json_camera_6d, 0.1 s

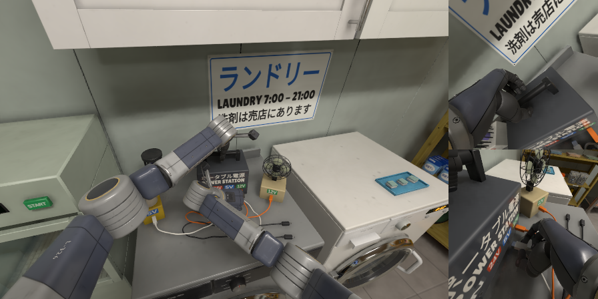R 25 195 759, -5 42 91, 99 -9 10, 4, tips 18 33 107, 18 59 109, 6 45 63, -10 43 55, -22 42 51. L -9 14 760, -5 70 71, 6 71 -70, 38, tips 15 -20 125, 21 -74 125, 4 -73 126, -12 -74 122, -28 -78 109. Base. Camera 1462, 0 -82 -57
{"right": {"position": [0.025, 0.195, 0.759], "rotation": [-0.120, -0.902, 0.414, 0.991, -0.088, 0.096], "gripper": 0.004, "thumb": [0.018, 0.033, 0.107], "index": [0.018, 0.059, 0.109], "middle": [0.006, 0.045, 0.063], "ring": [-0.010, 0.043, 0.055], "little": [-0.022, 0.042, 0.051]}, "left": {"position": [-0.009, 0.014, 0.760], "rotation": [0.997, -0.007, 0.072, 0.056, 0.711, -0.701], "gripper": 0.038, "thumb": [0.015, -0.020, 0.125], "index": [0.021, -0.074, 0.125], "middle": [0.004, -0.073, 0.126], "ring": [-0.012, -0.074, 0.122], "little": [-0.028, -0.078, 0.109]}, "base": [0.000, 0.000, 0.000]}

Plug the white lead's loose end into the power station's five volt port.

{"right": {"position": [0.026, 0.194, 0.759], "rotation": [-0.116, -0.905, 0.410, 0.992, -0.084, 0.096], "gripper": 0.000, "thumb": [0.018, 0.042, 0.102], "index": [0.020, 0.049, 0.103], "middle": [0.006, 0.045, 0.063], "ring": [-0.010, 0.043, 0.055], "little": [-0.022, 0.042, 0.051]}, "left": {"position": [-0.009, 0.027, 0.768], "rotation": [0.997, -0.007, 0.073, 0.056, 0.711, -0.701], "gripper": 0.029, "thumb": [0.015, -0.025, 0.125], "index": [0.021, -0.069, 0.125], "middle": [0.004, -0.067, 0.126], "ring": [-0.012, -0.069, 0.122], "little": [-0.028, -0.074, 0.109]}, "base": [0.000, 0.000, 0.000]}
